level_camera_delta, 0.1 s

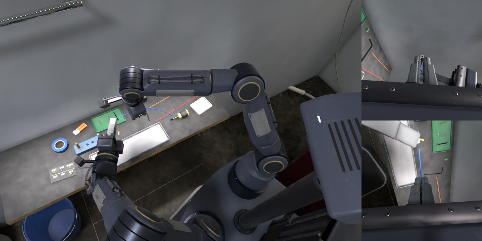R -125 726 467, -13 97 22, -48 -26 84, 1. L -187 737 421, 0 5 100, -3 -100 5, 5. Base. Camera 966, 6 86 51, 100 -7 0

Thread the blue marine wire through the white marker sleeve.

R500500500500500500502 L500500500500500500502 B500500500
